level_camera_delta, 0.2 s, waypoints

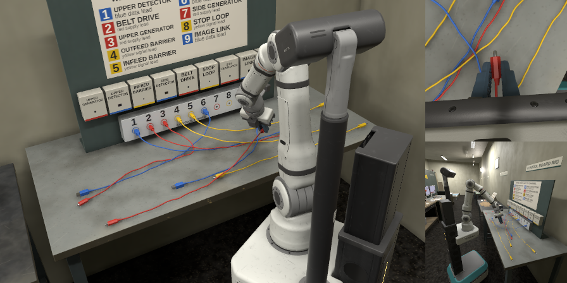R 141 834 1367, 27 87 42, 84 0 -55, 13. Base. Camera 936, -3 54 84, 100 6 0

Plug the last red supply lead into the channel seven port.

R477498530500480500487 B500500500
